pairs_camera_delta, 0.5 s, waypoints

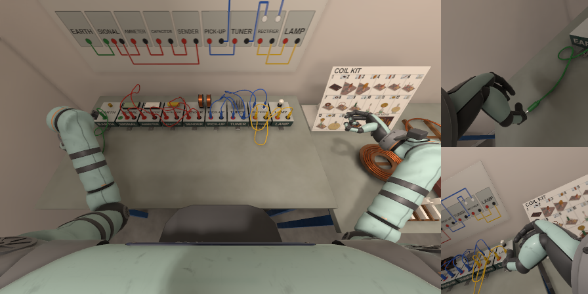R 410 -89 492, -85 -17 49, 42 -78 46, 11, tips 15 23 91, 14 56 91, 5 36 62. L -501 21 552, 0 50 86, 99 -10 6, 11, tips 15 -23 90, 15 -56 91, 5 -36 63. Base. Head 0 55. Camera 577, 0 -50 -86

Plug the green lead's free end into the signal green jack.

R: position x=-1 y=+0 z=-1 rotation rx=+0.0 ry=+0.1 rz=+0.0 grip=+1 thumb thumb_x=+0 thumb_y=+0 thumb_z=+0 index index_x=+0 index_y=+0 index_z=+1 middle middle_x=+0 middle_y=+0 middle_z=-1 | L: position x=-14 y=+17 z=+17 rotation rx=+0.0 ry=+0.7 rz=+1.3 grip=-1 thumb thumb_x=+0 thumb_y=+0 thumb_z=+0 index index_x=+0 index_y=+0 index_z=+0 middle middle_x=+0 middle_y=+0 middle_z=+0 | base forward=+0 left=+0 turn_left=+0.0 | head pan=+0.0 tilt=-0.1
